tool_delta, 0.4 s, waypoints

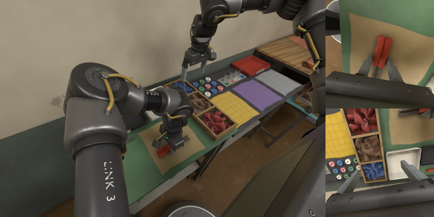R 158 390 576, 0 100 0, -80 0 -60, 110. L 58 599 315, 0 100 0, -53 0 85, 41. Base. Camera 615, 3 74 67, 100 -5 0

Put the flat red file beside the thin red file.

R500500500 L502500477500500500506 B500500500
